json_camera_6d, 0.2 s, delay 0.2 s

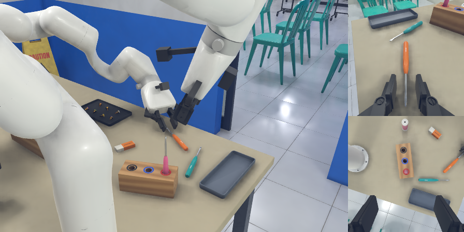R 31 -20 671, -36 76 54, 31 -45 84, 89. L -21 21 1040, 38 81 -44, -89 20 -40, 33. Camera 549, 1 -88 -48
{"right": {"position": [0.031, -0.020, 0.671], "rotation": [-0.876, -0.476, 0.075, 0.315, -0.447, 0.837], "gripper": 0.089}, "left": {"position": [-0.021, 0.021, 1.040], "rotation": [0.233, -0.544, -0.806, -0.895, 0.204, -0.397], "gripper": 0.033}}

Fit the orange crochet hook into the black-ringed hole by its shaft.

{"right": {"position": [0.031, -0.020, 0.671], "rotation": [-0.876, -0.477, 0.075, 0.315, -0.447, 0.837], "gripper": 0.089}, "left": {"position": [-0.015, 0.032, 1.034], "rotation": [0.233, -0.543, -0.807, -0.894, 0.207, -0.397], "gripper": 0.033}}
